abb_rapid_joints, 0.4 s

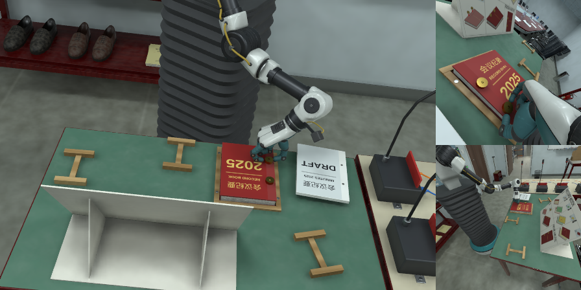R joints 29 10 54 -19 -109 130, 421 -411 25, 0 0 -100, -75 -66 0, 17, tips 17 24 106, 18 68 107, 7 45 64, -10 42 56, -22 41 51. Torso joints 430. Base. Camera 765 -1425 991, -34 67 -66, 84 53 11
MoveAbsJ [29.2,10.1,54.4,-19.1,-108.6,129.8], vmax, fine, tool0;
g_MoveTo 16.9;
Set_thumb [16.8,24.3,106.5];
Set_index [17.7,67.8,107.2];
Set_middle [6.7,44.6,63.5];
Set_ring [-10.1,42.1,56.2];
Set_little [-22.3,41.5,51.0];
Set_torso [429.9];
Set_base [0.0,0.0,0.0];

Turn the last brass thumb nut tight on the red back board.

MoveAbsJ [18.3,9.6,69.9,-26.4,-97.9,104.6], vmax, fine, tool0;
g_MoveTo 16.6;
Set_thumb [16.7,24.1,106.5];
Set_index [16.7,68.7,107.2];
Set_middle [5.7,43.9,74.0];
Set_ring [-10.1,40.9,62.6];
Set_little [-20.7,38.0,57.6];
Set_base [0.1,0.0,0.0];
